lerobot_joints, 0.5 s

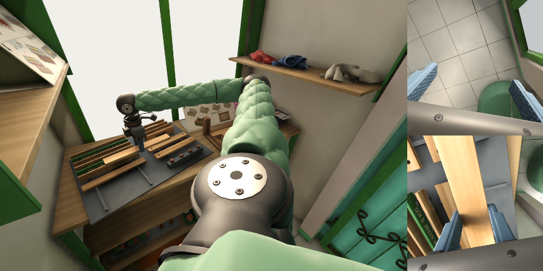R joints 76 92 -81 121 88 -85 -29, 548 -571 180, 1 0 -100, -85 53 0, 39. L joints -16 77 -2 137 58 -91 60, 456 466 51, 6 16 -98, 25 -96 -14, 110. Torso joints 699. Base. Head -72 34. Camera 84 -85 657, 26 -79 -56, -95 -31 0
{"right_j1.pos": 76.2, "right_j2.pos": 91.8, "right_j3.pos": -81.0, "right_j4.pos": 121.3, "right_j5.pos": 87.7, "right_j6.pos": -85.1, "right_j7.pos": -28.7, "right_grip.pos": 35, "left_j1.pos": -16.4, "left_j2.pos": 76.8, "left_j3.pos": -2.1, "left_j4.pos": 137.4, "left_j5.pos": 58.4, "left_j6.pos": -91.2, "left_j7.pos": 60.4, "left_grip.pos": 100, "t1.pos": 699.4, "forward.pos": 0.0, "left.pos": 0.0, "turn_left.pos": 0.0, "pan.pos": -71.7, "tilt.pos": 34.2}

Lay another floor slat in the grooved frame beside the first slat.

{"right_j1.pos": 77.9, "right_j2.pos": 105.3, "right_j3.pos": -85.3, "right_j4.pos": 119.3, "right_j5.pos": 89.1, "right_j6.pos": -82.0, "right_j7.pos": -41.1, "right_grip.pos": 0, "left_j1.pos": -15.9, "left_j2.pos": 76.4, "left_j3.pos": -2.8, "left_j4.pos": 137.1, "left_j5.pos": 58.0, "left_j6.pos": -91.3, "left_j7.pos": 60.3, "left_grip.pos": 100, "t1.pos": 702.1, "forward.pos": 0.0, "left.pos": 0.0, "turn_left.pos": 0.0, "pan.pos": -71.7, "tilt.pos": 34.2}
